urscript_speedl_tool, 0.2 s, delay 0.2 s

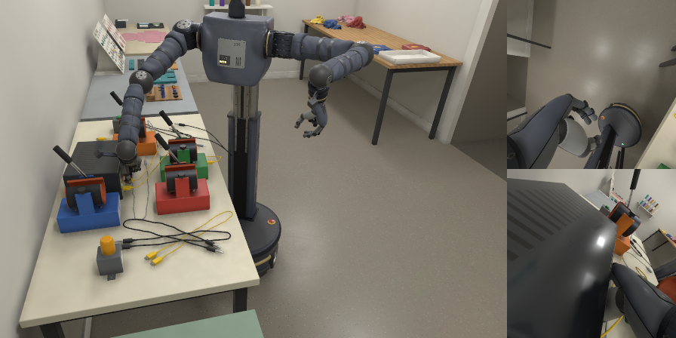R -485 869 1315, -7 100 -1, -18 -1 98, 12, tips 8 36 123, 22 62 126, 7 63 126, -10 43 56, -22 42 51. L 195 579 1231, -55 74 39, -78 -62 7, 27, tips 15 -26 124, 24 -68 126, 6 -68 125, -10 -40 66, -22 -39 60. Base. Camera 1711, 2 52 85, 100 -4 0

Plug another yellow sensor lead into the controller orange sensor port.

speedl(in_tool([-0.006, 0.002, 0.003, 0.00, 0.00, 0.00]), a=5) # right
rq_move(254) # right
set_thumb([0.000, 0.000, 0.000]) # right
set_index([0.000, 0.000, 0.000]) # right
set_middle([0.000, 0.000, 0.000]) # right
set_ring([0.000, 0.000, 0.000]) # right
set_little([0.000, 0.000, 0.000]) # right
speedl(in_tool([0.000, 0.000, 0.000, 0.00, 0.00, 0.00]), a=5) # left
rq_move(182) # left
set_thumb([0.000, 0.000, 0.000]) # left
set_index([0.000, 0.000, 0.000]) # left
set_middle([0.000, 0.000, 0.000]) # left
set_ring([0.000, 0.000, 0.000]) # left
set_little([0.000, 0.000, 0.000]) # left
set_base([0.000, 0.000, 0.00])
